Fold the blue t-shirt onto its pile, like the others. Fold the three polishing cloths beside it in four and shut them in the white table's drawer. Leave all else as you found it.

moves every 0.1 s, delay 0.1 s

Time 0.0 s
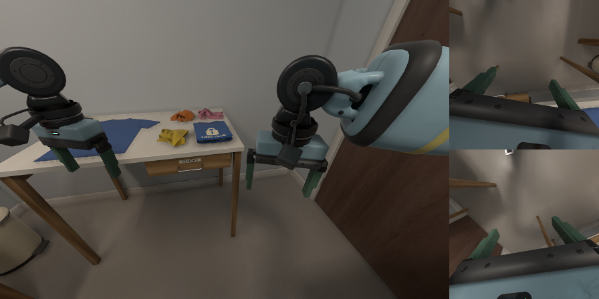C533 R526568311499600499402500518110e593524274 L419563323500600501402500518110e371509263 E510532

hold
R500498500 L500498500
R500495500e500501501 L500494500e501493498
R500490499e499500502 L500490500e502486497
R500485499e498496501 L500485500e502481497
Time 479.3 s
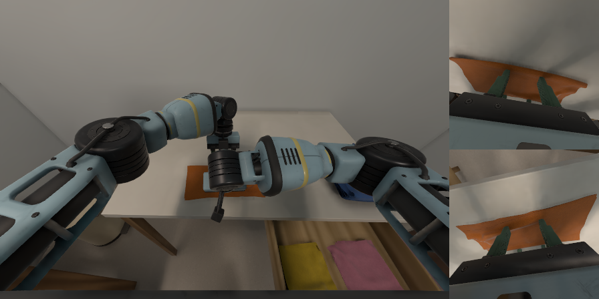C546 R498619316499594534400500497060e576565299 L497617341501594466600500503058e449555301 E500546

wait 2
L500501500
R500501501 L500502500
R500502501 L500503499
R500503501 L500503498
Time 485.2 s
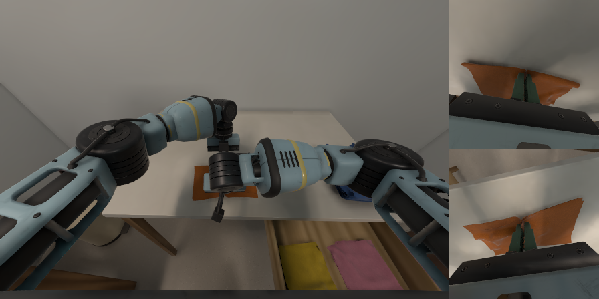C546 R497621317498594535400499497004e576566299 L497619341501594466600500503004e448556301 E500546

hold
hold
R500503500
hold
hold
R501504500
L499503500
hold
R500503500
L500504500
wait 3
R501504500
hold
hold
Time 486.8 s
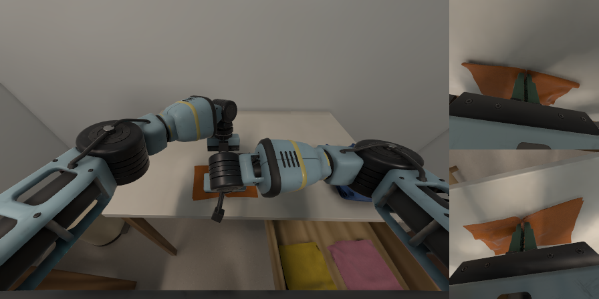C546 R497621317498594535400499497004e576566299 L497619341501594466600500503004e448556301 E500546

R500503500
hold
hold
R501504500
hold
L500503500
R500503500
L499504500
hold
hold
R501504500
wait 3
R500503500
hold
hold
R501504500 L500503500
hold
L500504500
R500503500
hold
hold
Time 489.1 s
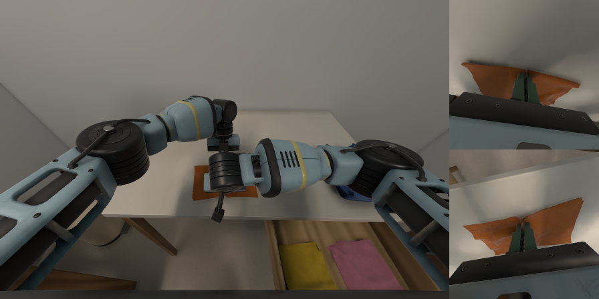C546 R497621317498594535400499497004e576566299 L498619341501594466600500503004e448556301 E500546

hold
R501504500
hold
hold
R500503500
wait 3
R501499500 L499499500
R501494500 L499494500
R500486501500501499500 L500486500
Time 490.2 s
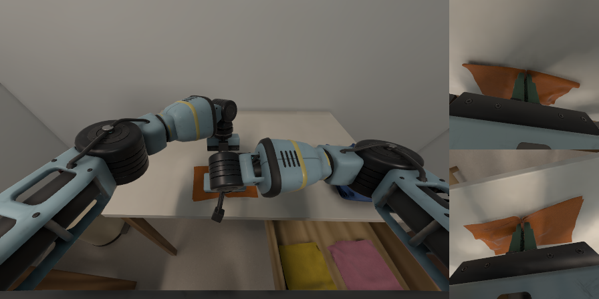C546 R498620317498594534400499497004e576566299 L497619341500594466600501503003e448556301 E500546

R500480500 L500481500
R500479500 L500479500500501500500
R500480500 L500479500
R500480500499501500500 L500480500
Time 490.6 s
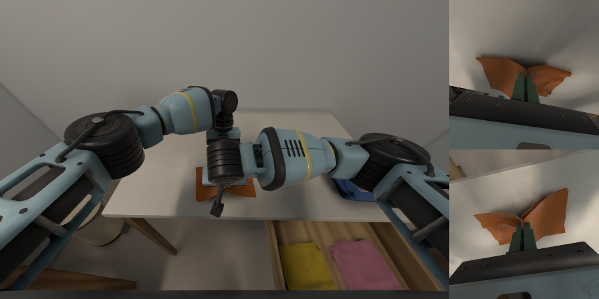C546 R498612317499594534400500498004e576562300 L497610341500594466600500502003e447552302 E500546

R500480500e499487502 L500480500499500500500
R499483500e499488502 L500484500
R500489500 L500489500
R500495500 L500495500
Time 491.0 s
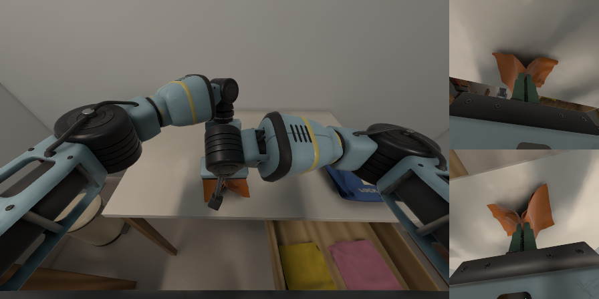C546 R498604317500594534400500499004e575557301 L497603341500594465600500502003e446548302 E500546

L500498500
hold
hold
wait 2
R500494500 L499494500
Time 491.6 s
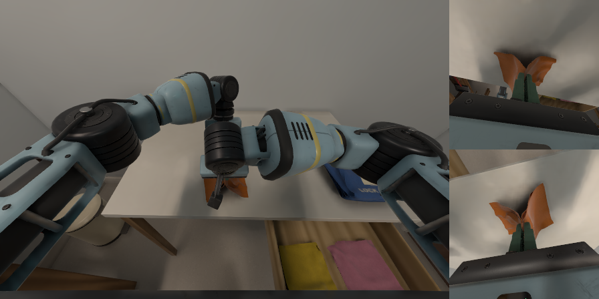C546 R498603317500594534400500499004e575557301 L497601341500594465600500502003e446547302 E500546

R500486500501499500500 L499486500500499500500e497488499
R501477499501497500500 L499477500500498499500
R502472498500496500500 L499472499500497499500
R503471498500496500500 L500472498500495500500
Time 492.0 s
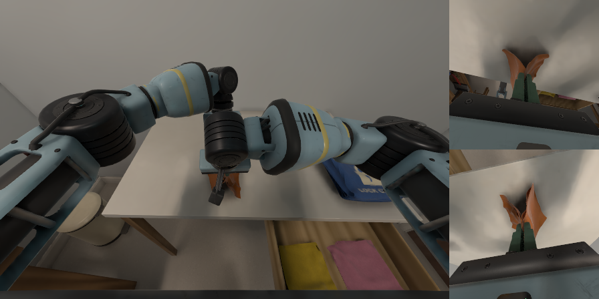C546 R498596317499594534400500496004e575554301 L497594341502594465600500504003e445543302 E500546

R504474498500494500500 L500474498500494500500
R505481497500491500500 L500480496500491500500
R507486496500488500500 L501486494500487500500
R509489494500486500500 L502489492500486500500
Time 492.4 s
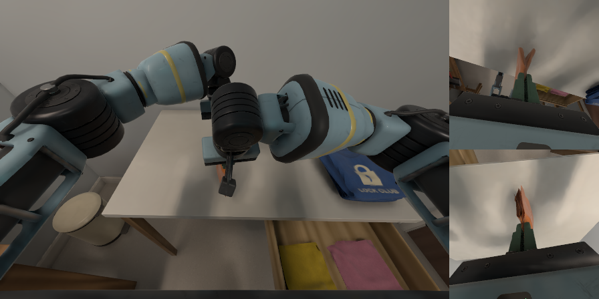C546 R500586316495594534401500484004e578548301 L497584339506594466599500516003e441538302 E500546

R511489493500486500500 L503489491500486500500
R514490492500486500500e521493494 L503489488500486500500e484491498
R515490491500486500500 L503490486499486500500e482489498
R516491490499486499500 L504491485499486500500e483493498
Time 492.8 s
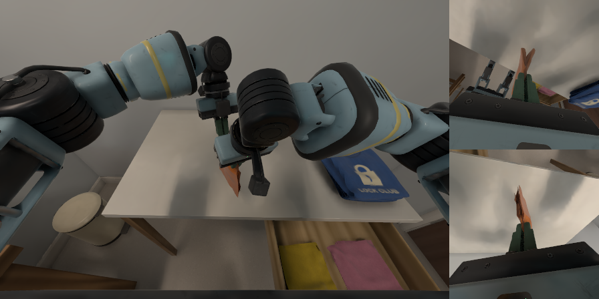C546 R505581313487594532407500463004e587546298 L498579334513594469593500537003e434535302 E500546

R518493490499486499500 L505492485500486500500
R518495490500486500500 L505495485500486500500
R519497490500486500500 L506496484499486500500
R519499490500487500500 L507498484499487500500
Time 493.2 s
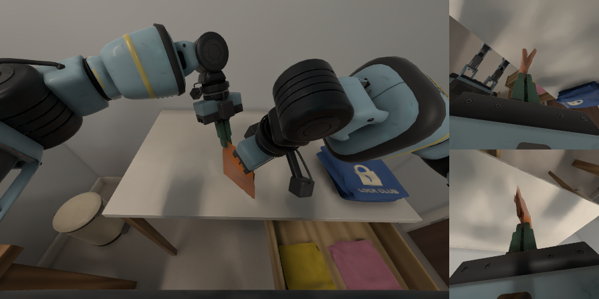C546 R513578308481594529417500444004e597546294 L500577327520594472583500556003e426533301 E500546

R519500490499487500500 L508499484500487500500
R521500490499486499500 L511499483500486500500e492493497
R523500490500486499500 L514499482500486500500e495491497
R525500489500486500500 L517500480500486500500e499492498
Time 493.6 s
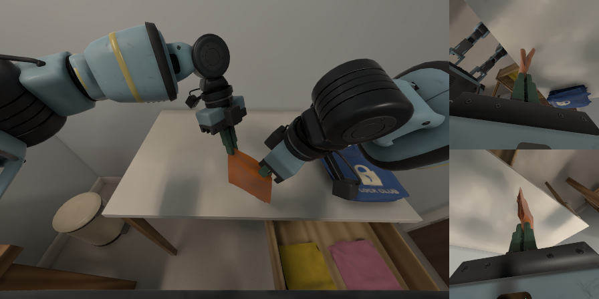C546 R522578304476594524431501427004e609547288 L505576320525594477569499572003e422530300 E500546

R527500489499486500500 L519500479500486500500e504491499
R527500489499486500500 L520499479499486500500
R527501489500486500500 L521500479499486500500
R526501489500486499500 L522501479500486501500
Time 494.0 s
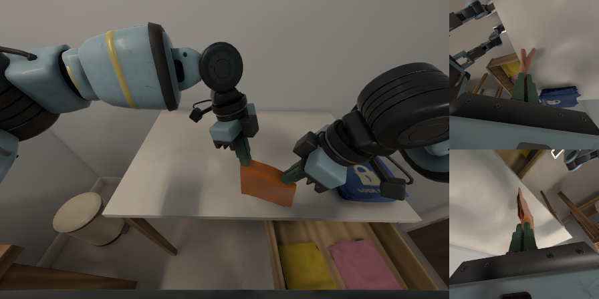C546 R534578299470594518449500414004e621550277 L513576311530594482552500586003e422527299 E500546

R526500490500486499500 L521499480500486501500
R525500490500487500500 L520499481500487500500
R523500491500487500500 L520500482500487500500e514487497
R524502490500489499500 L521502482500489500500e518485496
